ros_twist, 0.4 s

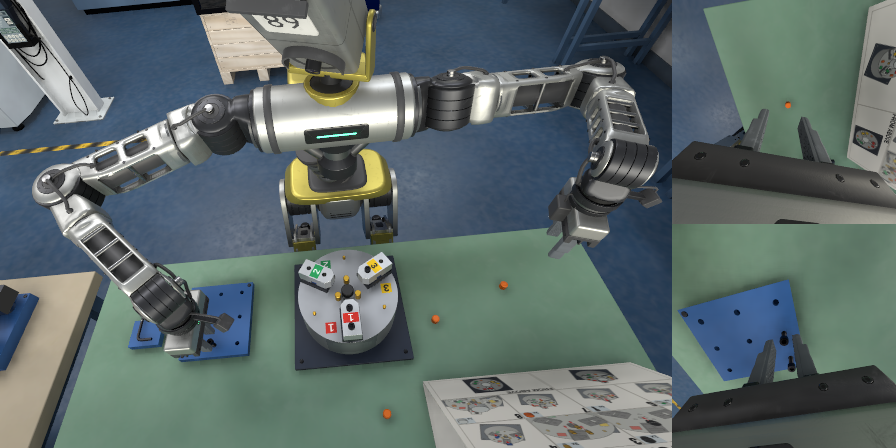R 365 -309 61, 0 0 -100, 100 -2 0, 25. L 289 400 181, 0 0 -100, 93 -36 0, 42. Base. Camera 610 -21 757, -59 0 -81, 9 99 -6

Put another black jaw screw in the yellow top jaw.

right_twist: {linear: {x: 0.000, y: -0.001, z: -0.024}, angular: {x: 0.00, y: 0.00, z: 0.00}}
right_gripper: {position: 0.025}
left_twist: {linear: {x: 0.000, y: 0.000, z: 0.000}, angular: {x: 0.00, y: 0.00, z: 0.00}}
left_gripper: {position: 0.042}
cmd_vel: {linear: {x: 0.000, y: 0.000}, angular: {z: 0.000}}
